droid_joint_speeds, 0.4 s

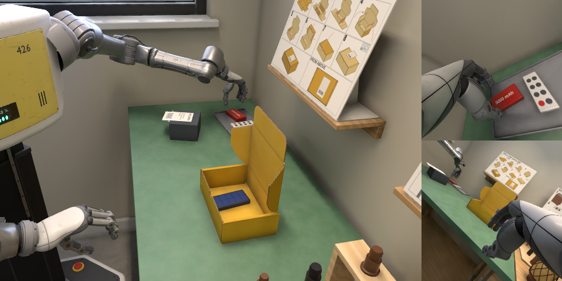R joints 6 55 -56 141 13 -26 21, 384 -62 901, 25 47 -85, 39 75 53, 45, tips 14 20 134, 25 81 136, 6 81 135, -12 81 131. L joints -32 63 21 98 33 -60 58, 321 826 885, -3 6 -100, -51 -86 -4, 60, tips 12 -13 134, 25 -89 136, 7 -89 136, -11 -89 132. Torso joints 752. Base. Camera 853 -452 1495, -38 77 -51, 89 46 3

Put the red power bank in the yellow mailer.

[0.00, 0.00, 0.00, 0.00, 0.00, 0.00, 0.00, 0.57, 0.000, 0.000, 0.000, 0.000, 0.000, 0.000, 0.000, 0.000, 0.000, 0.000, 0.000, 0.000, 0.09, 0.00, -0.10, -0.07, -0.06, 0.00, 0.00, 0.42, 0.000, 0.000, 0.000, 0.000, 0.000, 0.000, 0.000, 0.000, 0.000, 0.000, 0.000, 0.000, 0.000, 0.000, 0.000, 0.000]
